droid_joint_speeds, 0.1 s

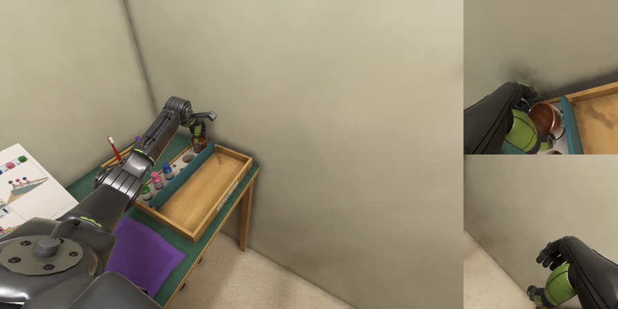R joints 2 54 24 126 64 -93 5, 386 -380 196, -1 -2 -100, 97 24 -1, 42, tips 15 18 124, 21 75 125, 4 75 125, -12 76 122, -28 78 109. L joints 43 40 -14 63 32 -70 13, 606 490 86, -3 -2 -100, -94 -35 3, 59, tips 15 -14 125, 22 -87 125, 5 -89 125, -13 -83 122, -28 -84 109. Torso joints 435. Base. Head 30 42. Camera 95 42 611, 64 37 -67, 50 -87 0

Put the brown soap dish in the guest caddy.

[0.00, 0.00, 0.00, 0.00, 0.00, 0.00, 0.00, 0.56, 0.000, 0.000, 0.000, 0.000, 0.000, 0.000, 0.000, 0.000, 0.000, 0.000, 0.000, 0.000, 0.000, 0.000, 0.000, -0.01, -0.04, -0.02, -0.08, -0.03, 0.08, -0.01, 0.53, 0.000, 0.000, 0.000, 0.000, 0.000, 0.000, 0.000, 0.000, 0.000, 0.000, 0.000, 0.000, 0.000, 0.000, 0.000, 0.000, 0.000, 0.000, 0.00, 0.00, 0.00]
